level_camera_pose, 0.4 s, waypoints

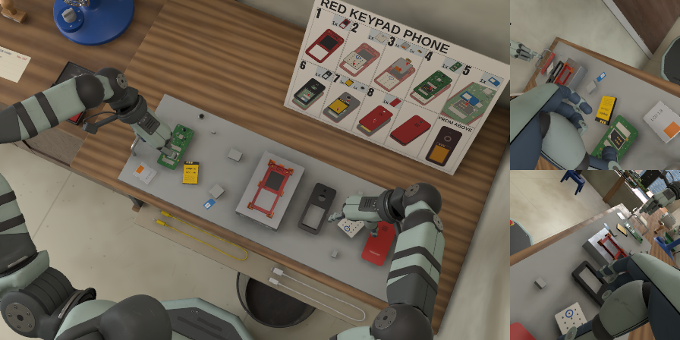R 194 1295 305, -5 99 -14, -95 0 33, 57, tips 13 -8 104, 13 87 104, 5 37 62, -9 33 56. L -224 1297 481, -2 100 1, -82 -2 57, 31, tips 13 -9 91, 13 -69 91, 5 -37 62, -9 -34 55. Base. Camera 2201, -1 95 31, 100 1 0
R549824326495599486405500533057t500500500i500500500m500500500r500500500 L444824370498600501418498557031t500500500i500500500m500500500r500500500 B500500500

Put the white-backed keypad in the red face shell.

R549826327499598479400501508034t500516488i500483488 Lt500500499
